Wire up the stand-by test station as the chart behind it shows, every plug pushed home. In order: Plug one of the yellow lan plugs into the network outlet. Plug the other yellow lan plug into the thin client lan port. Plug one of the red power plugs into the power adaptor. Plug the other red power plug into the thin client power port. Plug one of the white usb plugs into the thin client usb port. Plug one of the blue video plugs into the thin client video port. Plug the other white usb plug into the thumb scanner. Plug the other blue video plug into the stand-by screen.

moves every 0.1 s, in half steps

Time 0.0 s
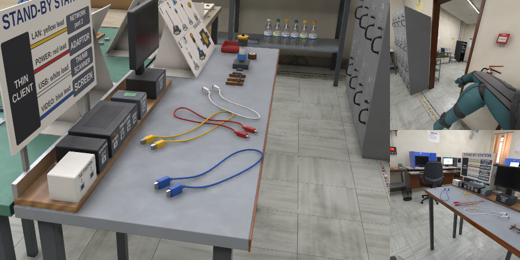C525 R620523549502578563597482518080t513490603i518589604m503590605e648517461

R498500501
R498502501498500501500
R494514502492496500500
R490536503480490498500
R482566503466482498500
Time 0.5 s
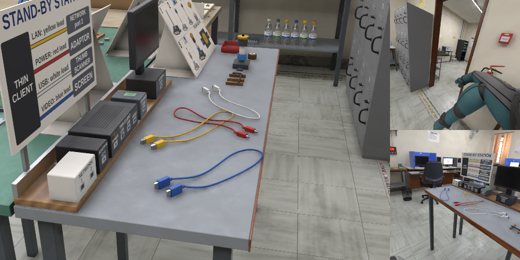C525 R619526549501581559596483522080t513490603i518589604m503590605e648517461

R472596498449474497500
R462626491432464498500
R451654478416454501500
R441676458403444503500
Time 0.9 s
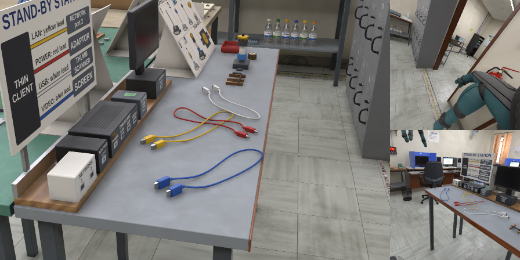C525 R613546546494596526590494544080t513490603i518589604m503590605e648517465

R433690433394436508500e490506541
R425696406385430513500e482508543
R421696380379424521500e471510542
R417688356375422530500e461514542
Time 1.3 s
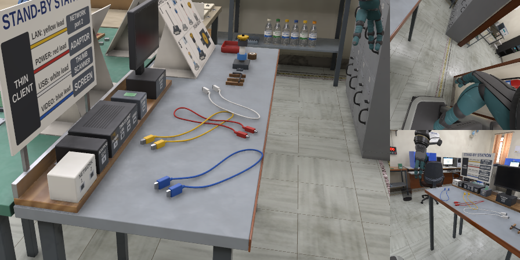C525 R602576529490592463567534566080t513490603i518589604m503590605e646518471

R419670341379426542500e451516536
R422648332386434552500e442518529
R425628335398446561500e433520519
R429608346412458567500e427524506
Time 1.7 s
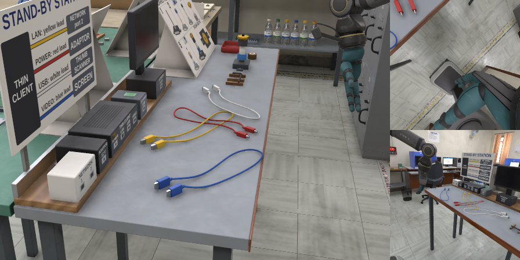C525 R590598502494551414530583547080t513490603i518589604m503590605e638520476

R433594366431472574500e422526493
R437584392451484578500e422528478
R443576424474494579500e424528463
R446568456500502580500e427528447
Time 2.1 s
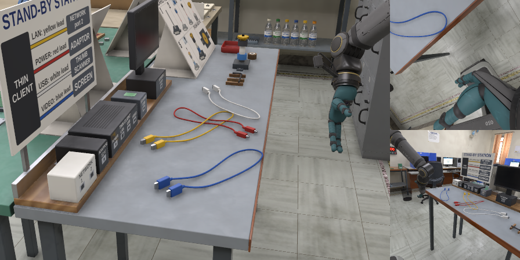C525 R580611485489522403489597523080t513490603i518589604m503590605e626525475

R452560486524508576500e434526435
R458550513544512572500e443524424
R465536536561512567500e455524416
R471518555573512561500e466522410
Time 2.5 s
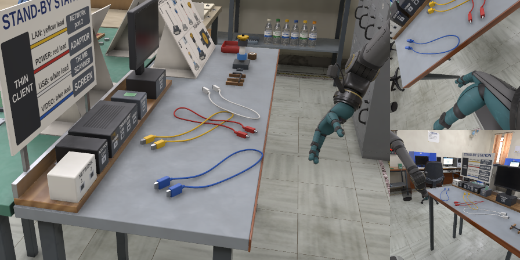C525 R573619486474535410456579543080t513490603i518589604m503590605e616529464

R477500568582510554500e476522409
R483482572586508548500e485520412
R487466573584508541500e495518418
R492456568578508536500e501516424
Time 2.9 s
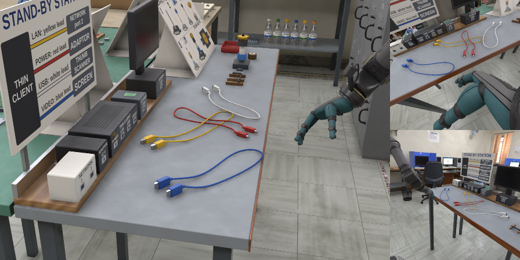C525 R570617497458561433442539572080t513490603i518589604m503590605e613532451

R494450561570508530500e504514434
R497452549560506523500e508512445
R497456539548504519500e507510456
R500466527533504513500e507506469
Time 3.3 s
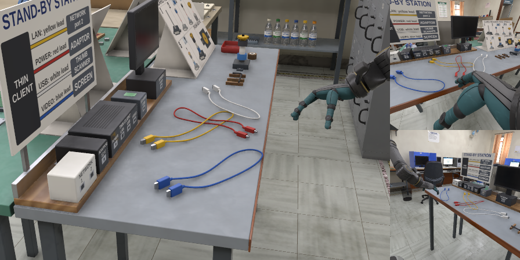C525 R569610506448573456442507581080t513490603i518589604m503590605e614534441

R499478517521502508500
hold
hold
hold
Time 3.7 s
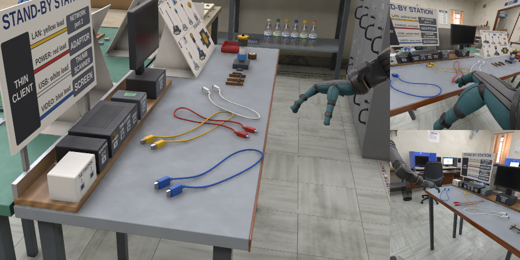C525 R569609507446575462442500582080t513490603i518589604m503590605e614534439

hold
hold
B506501500
B517502500
B531503500
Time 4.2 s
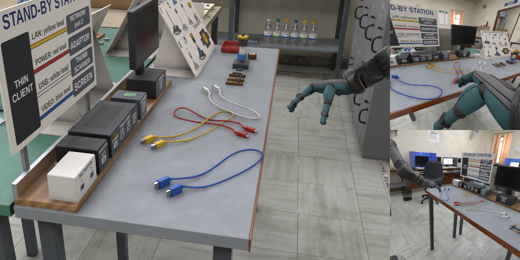C525 R565608507445574462442500582080t513490603i518589604m503590605e611534439

B543504499
B552506499
B559507499
B564507500
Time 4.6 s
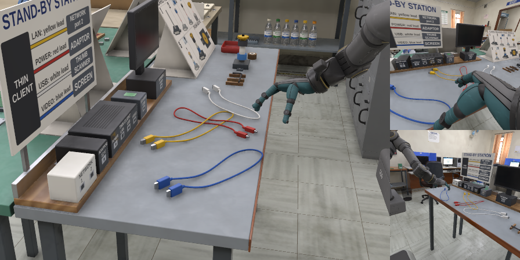C525 R542608509445574462442500582080t513490603i518589604m503590605e591535441

B565507500
B563507499
B558506499
B550505500
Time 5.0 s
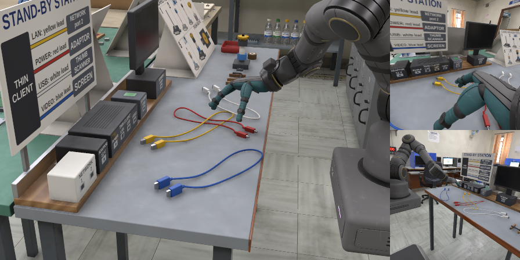C525 R516609511445575462442500582080t513490603i518589604m503590605e565534442

B539504500
B527503500
B514502500
hold
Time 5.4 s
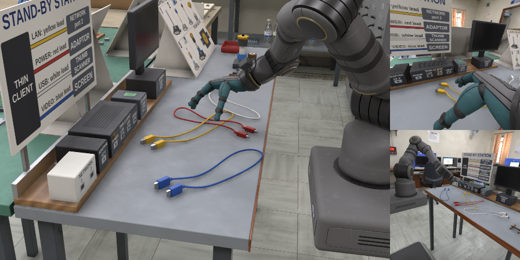C525 R506609512446575462442500582080t513490603i518589604m503590605e552534443

hold
hold
hold
hold
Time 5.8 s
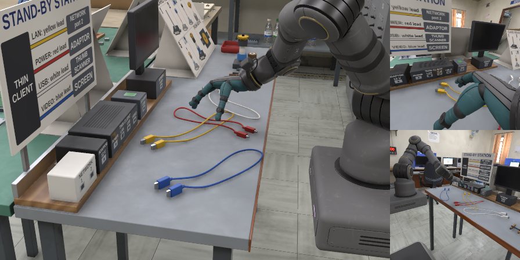C525 R507609512445574462442500582080t513490603i518589604m503590605e552534443

E498512
E495535
E491559
E490567
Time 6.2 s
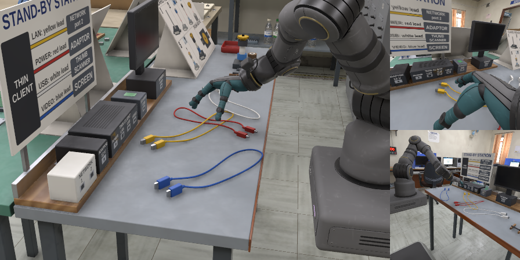C525 R507609512445574462442500582080t513490603i518589604m503590605e552534443

E492552
hold
hold
hold
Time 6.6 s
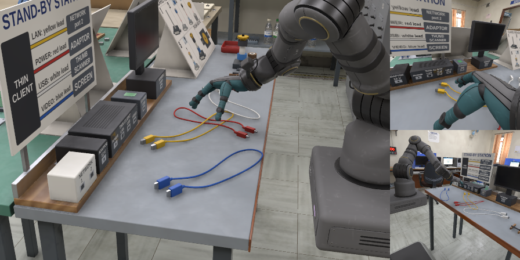C525 R507609512445574462442500582080t513490603i518589604m503590605e552534443

hold
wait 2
R485498505507498495500t500501501i500499501m500498500
R472498510515496488500t500507501i500493501m500493500
R458496513522494484500t500511501i500488501m500488500
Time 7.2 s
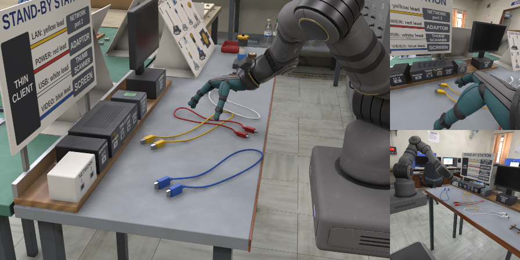C525 R506608512447576463442499581080t513492604i518586605m503587605e552535442

R456498514523494481500t500515501i500490500m500488500
R467496510519496487500t500513500i500494499m500488500
R481498507t500512500i500493499m500488500
Rt500512500i500490500m500488500
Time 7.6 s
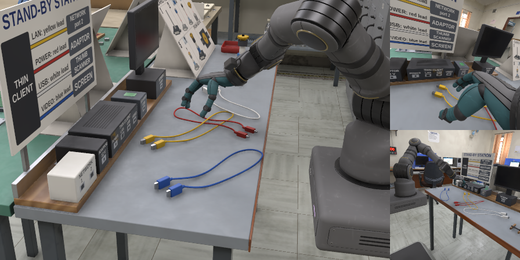C525 R500608514455584470439495579052t513508605i518574606m503572605e551538439

Rt500512500i500489500m500488500
Rt500510500i500488500m500490500
Rt500503500i500495500m500495500
Rt500503500i500494500m500497500
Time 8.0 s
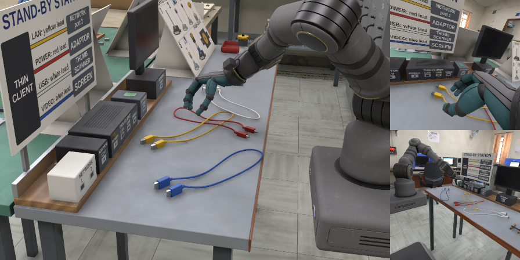C525 R500608514455584471439495579028t513519605i518561606m504559605e551538439

Rt501508498i500493499m500496499 B501500500
Rt500503499i500497499m500499499 B508497500
Rt500499500m500499500 B519492500
Rm500501501 B525490500
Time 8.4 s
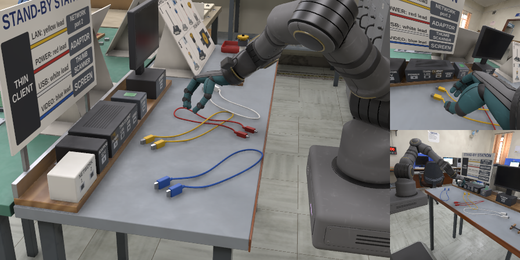C525 R497608516454584471439494579021t513523604i518557605m504557605e547538441

Rt500498501i500501501 B520492500
hold
hold
hold
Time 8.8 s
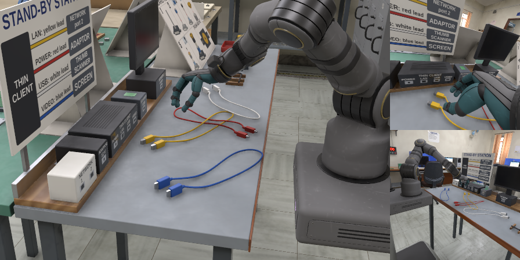C525 R492608519455584471439495579024t513521605i518558606m504558606e543538444

hold
hold
R494516517503502497500
R488534530506502494500
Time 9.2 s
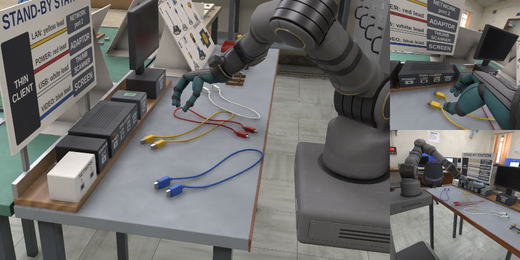C525 R492609519455584471439495579024t513521605i518558606m504558606e542538444

R474556533513498489500
R463570522518494485500
R461574510520492484500
R466568500516494486500
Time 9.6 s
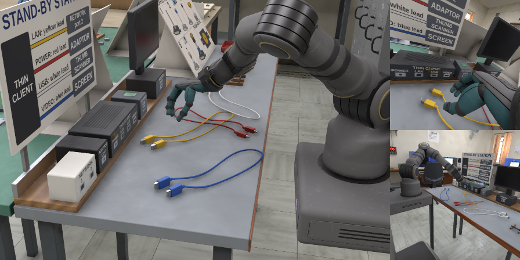C525 R488618523461589477437493578024t513521605i518558606m504558606e536545446

R478548497
R489526498505498496500
hold
hold
